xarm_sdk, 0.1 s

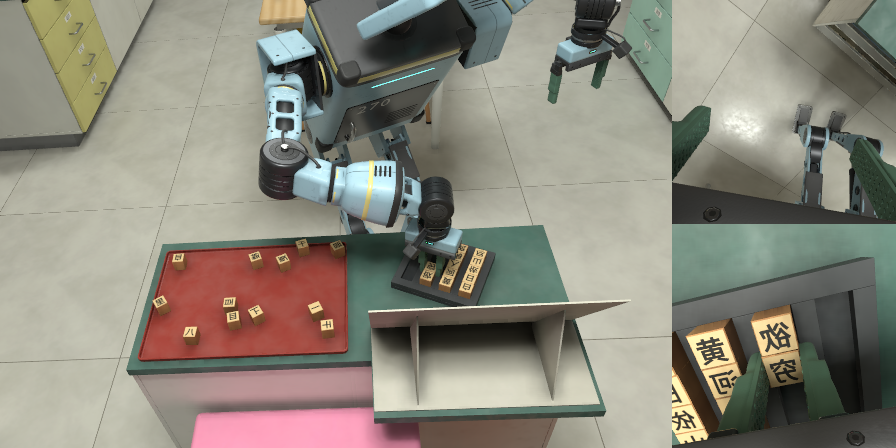R 551 -128 42, -1 0 -100, -76 -65 1, 25. L 413 312 282, 0 0 -100, 0 -100 0, 110. Base. Camera 1286 -592 1056, -67 23 -71, 40 91 -8
right.set_servo_cartesian([551.0, -128.5, 41.8, 179.4, 0.3, -49.1])
right.set_gripper_position(193)
left.set_servo_cartesian([413.2, 311.8, 281.6, -180.0, -0.1, 0.1])
left.set_gripper_position(850)
base.move(0.0, 0.0, 0.0)

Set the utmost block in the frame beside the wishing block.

right.set_gripper_position(309)
left.set_servo_cartesian([413.3, 311.8, 281.5, -180.0, 0.0, 0.1])
base.move(0.0, -0.2, 0.0)
